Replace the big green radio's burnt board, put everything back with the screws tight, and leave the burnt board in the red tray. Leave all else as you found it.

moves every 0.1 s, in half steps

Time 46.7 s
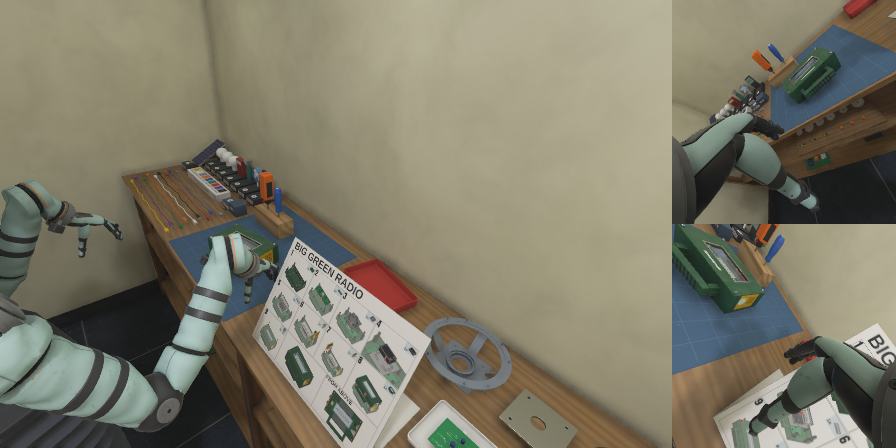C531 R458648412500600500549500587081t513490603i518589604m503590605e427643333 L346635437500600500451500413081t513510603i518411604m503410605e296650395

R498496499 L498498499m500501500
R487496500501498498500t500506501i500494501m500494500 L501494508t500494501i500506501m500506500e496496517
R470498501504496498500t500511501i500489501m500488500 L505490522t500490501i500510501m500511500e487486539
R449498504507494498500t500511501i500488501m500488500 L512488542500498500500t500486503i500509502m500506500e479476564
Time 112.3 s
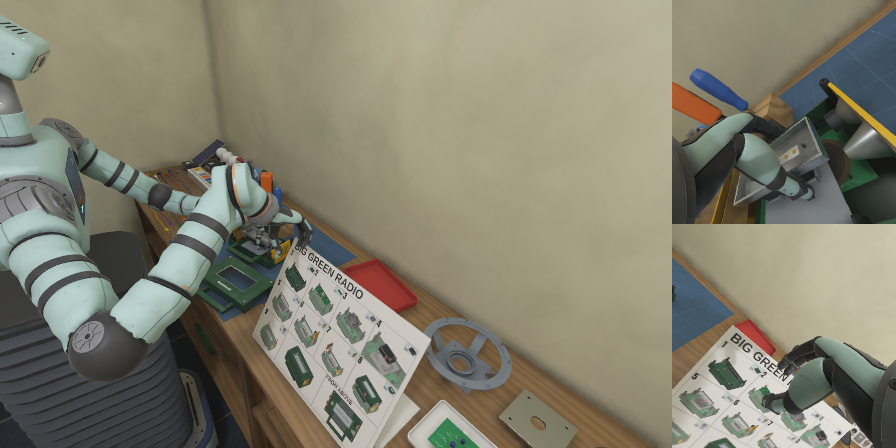C531 R480604398506600504584493554038t513514605i518564605m504565605e428594324 L443673505504599509459510409072t512501605i518418606m503416605e359630500

Lt501472499i499515502m500512500
Lt502472499i499516502m500513500
hold
Li499515502
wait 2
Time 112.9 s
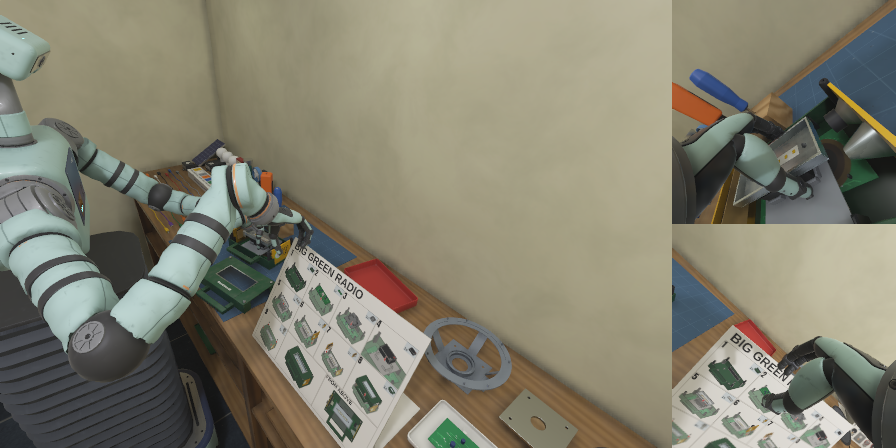C531 R480604398506600504584493554038t513514605i518564605m504565605e428594324 L443673505504599509459510409070t512500605i518418606m503416605e359630500

L497490503
L497478503
L499460502
L497444497
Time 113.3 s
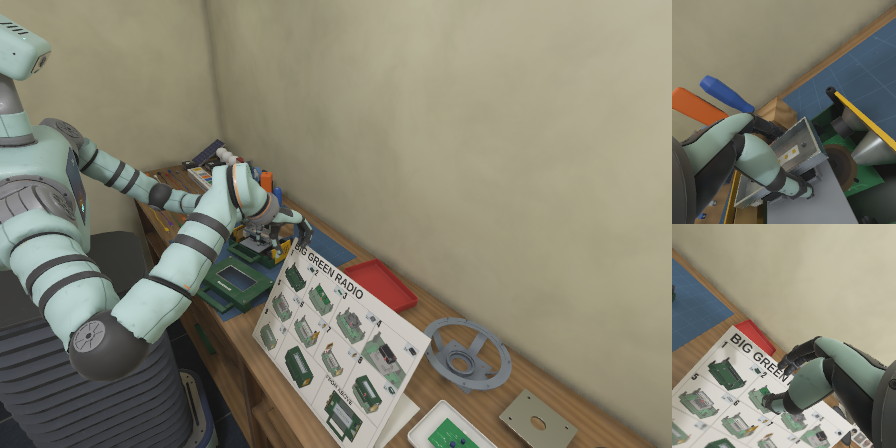C531 R480604398505600504584493554038t513514605i518564605m504565605e428594324 L444668505504599509459510409070t513500605i517418606m503417605e359630501

L493438478
L488438456
L483460433e508510457
L482488416e506512450
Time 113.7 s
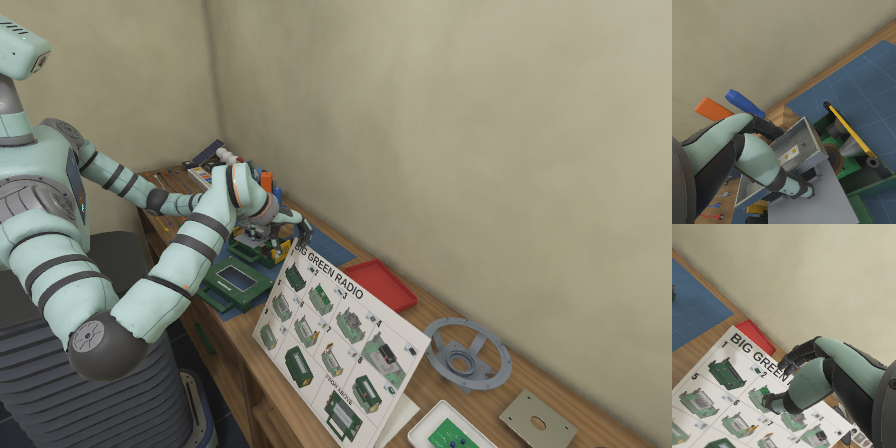C531 R480604398506600504584493554038t513514605i518564605m504565605e428594324 L441658494505599509459510409070t513500605i517418606m503417605e360631495

L482500408e508506454
L479502408e511500465
L479500408e516494469
L480500409e517492465
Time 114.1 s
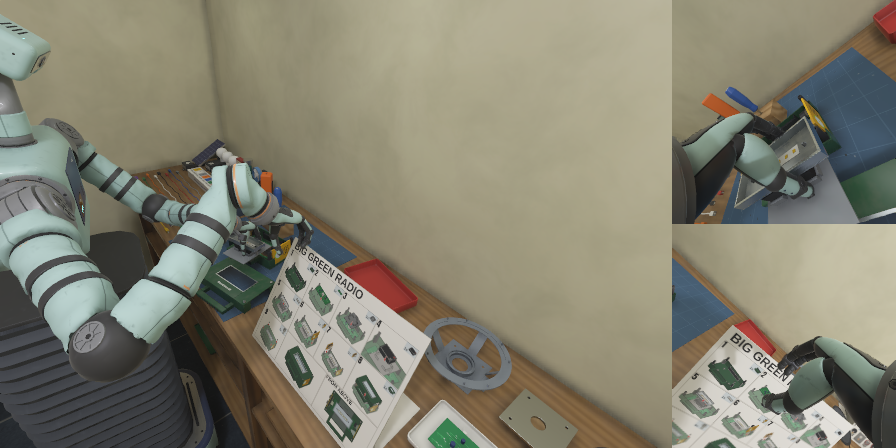C531 R480604398506600504584493554038t513514605i518564605m504565605e428594324 L438659476505599510459511409070t513500605i517418606m503417605e361632486

L480500409e518490460
L480504412e520486462
L483520428t499472499i500515502e519484474
L487538447e519482490
